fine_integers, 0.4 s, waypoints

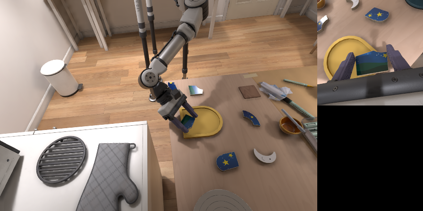R 910 226 75, 32 70 -64, 92 -40 3, 68. Base. Camera 1246 215 603, -60 -18 -78, -17 98 -9
91015,22584,7472,-20818,-13833,-9998,6822,0,0,0

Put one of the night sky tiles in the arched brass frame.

86460,22945,6809,-17304,-16887,-8387,5900,0,-2,0
